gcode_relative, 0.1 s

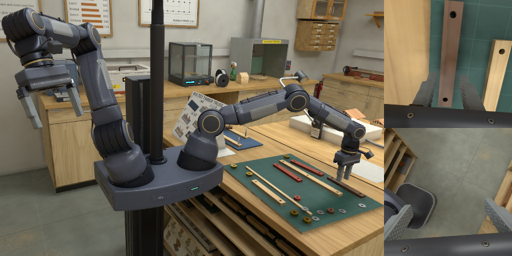R 255 -388 441, 35 20 -91, 50 -86 0, 110. L 347 728 51, 0 0 -100, -10 -99 0, 36. Base. Camera 1020 -486 675, -80 50 -33, 51 86 4

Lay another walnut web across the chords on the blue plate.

T2 G91 G1 X-0.5 Y-0.2 Z-6.9
